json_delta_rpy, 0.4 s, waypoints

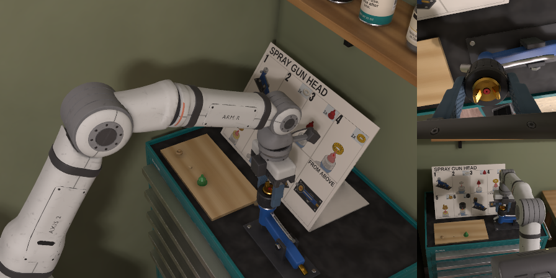R 598 -155 131, 0 0 -100, -32 -95 0, 51. Camera -67 -661 980, 52 56 -65, 73 -68 1

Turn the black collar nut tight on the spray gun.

{"arm": {"position": {"x": 0.8, "y": -0.8, "z": 0.9}, "rotation": {"roll": -0.1, "pitch": -0.5, "yaw": -49.3}, "grip": 0.37}}
